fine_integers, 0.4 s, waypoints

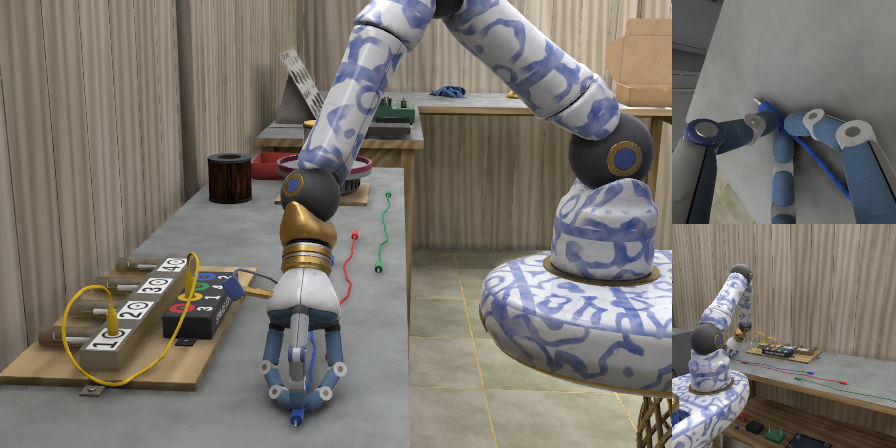R 456 320 14, -1 61 -79, 1 -79 -61, 7, tips 0 -15 145, 9 4 143, -9 4 143. Base. Camera 353 1152 441, 7 -96 -26, -100 -8 0
45648,31956,1366,-24808,-175,97,724,0,-1455,14511,904,416,14331,-935,447,14322,0,0,0

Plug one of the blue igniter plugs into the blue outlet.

45564,31973,844,-24485,-172,116,470,0,-1105,14392,725,449,14285,-874,454,14336,-6,-5,-1
